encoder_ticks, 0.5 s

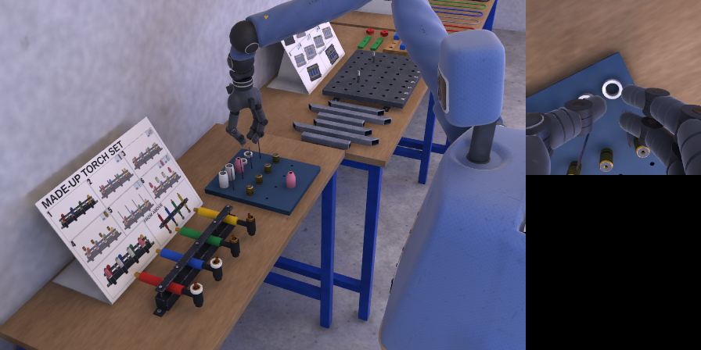R joints 131 36 -132 101 -69 29 -97, 784 -283 70, 0 0 -100, -42 -91 0, 13, tips 0 -19 177, 15 17 178, -15 17 178. Torso joints 506. Base. Camera -79 963 998, 45 -68 -58, -86 -52 -5
3538,2452,551,3195,1258,2375,948,13,0,-19,177,15,17,178,-15,17,178,506,0,0,2048

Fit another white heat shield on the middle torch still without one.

3528,2454,551,3197,1265,2364,951,13,0,-19,177,15,17,178,-15,17,178,506,0,0,2048
